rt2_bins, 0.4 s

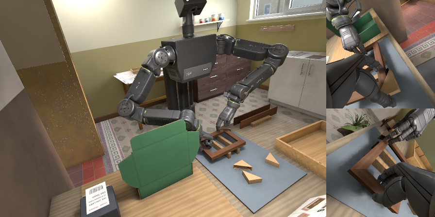R 367 -164 873, 13 -11 -99, 10 99 -10, 18, tips 12 24 104, 20 54 105, 5 55 105, -9 36 47, -18 35 43. L 312 15 910, -16 12 -98, -12 98 14, 71, tips 13 3 105, 20 -81 105, 5 -81 105, -8 -34 55, -18 -33 50. Base. Camera 909 -593 1442, -83 36 -43, 46 88 -13

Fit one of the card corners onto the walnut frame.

0 128 128 128 128 128 128 243 129 129 128 128 128 128 128 127 127 128 128 128 128 128 128 130 127 128 122 132 183 28 128 128 128 128 128 128 128 128 128 128 128 128 128 128 128 128 128 128
